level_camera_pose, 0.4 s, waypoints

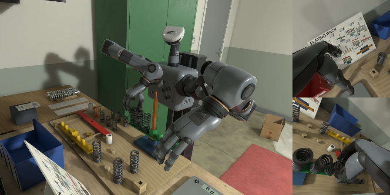R -38 422 876, 0 100 3, -92 1 -38, 28, tips 17 22 124, 25 66 124, 6 66 125, -13 42 57. L 99 313 425, -16 97 20, 80 0 60, 96, tips 17 13 122, 29 -106 123, 6 -107 125, -18 -107 121. Camera 1486, 2 38 93, 100 -6 0
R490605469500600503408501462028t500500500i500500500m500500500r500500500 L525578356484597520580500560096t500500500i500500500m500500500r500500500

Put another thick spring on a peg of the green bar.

R490606469500600504408502462033t501497500i500502500m500502500
